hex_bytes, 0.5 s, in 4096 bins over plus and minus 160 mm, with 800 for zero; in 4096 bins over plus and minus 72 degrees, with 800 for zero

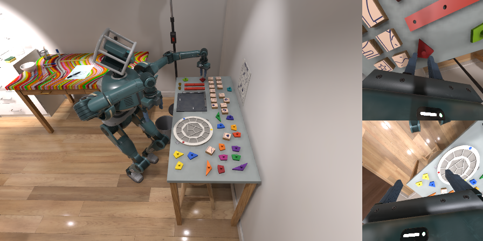R -176 684 764, 0 100 0, 53 0 85, 110. L 160 910 1513, 1 100 -1, -80 1 60, 28. Base. Camera 967, -3 70 71, 100 4 0

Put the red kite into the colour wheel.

80080080080080080000082782F9647F27FB800CD9800800800
